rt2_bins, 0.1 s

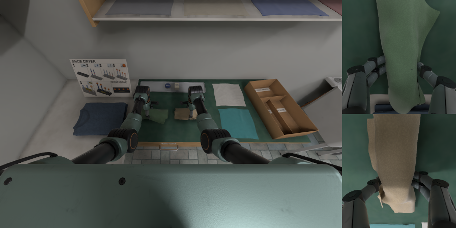R 564 -141 49, 0 0 -100, 100 0 0, 57, tips 0 -43 145, 12 30 147, -12 32 147. L 567 165 47, 0 0 -100, -100 5 0, 61, tips 0 45 145, 12 -35 147, -12 -32 147. Base. Head 0 60. Camera 123 0 800, 49 0 -87, 0 -100 0

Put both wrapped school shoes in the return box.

0 128 128 132 128 128 128 170 128 128 128 128 128 128 128 128 128 128 128 133 128 128 128 162 128 128 128 128 128 128 128 128 128 128 128 128 128 128
